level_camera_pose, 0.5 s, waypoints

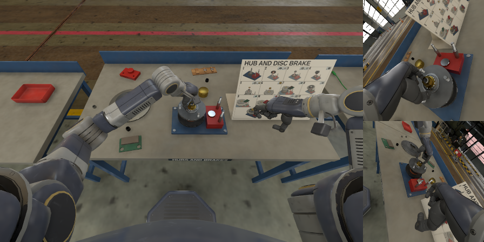R 309 447 277, 0 100 0, -71 0 71, 28, tips 17 17 107, 16 77 107, 6 43 74, -10 41 66, -21 40 59. L 36 513 421, 0 100 1, -64 0 -77, 19, tips 15 -24 124, 14 -72 126, 7 -43 74, -10 -40 65, -21 -39 60. Base. Head 0 57. Camera 654, 0 84 54, 100 0 0
R577612319500600500429500571028t500500500i500500500m500500500r500500500l500500500 L509628355500600501436500423019t500500500i500500500m500500500r500500500l500500500 B500500500 E500500

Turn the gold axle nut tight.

R578612319500600500429499571028m500500499l500500499 L511628359500600500435500424018i501503500
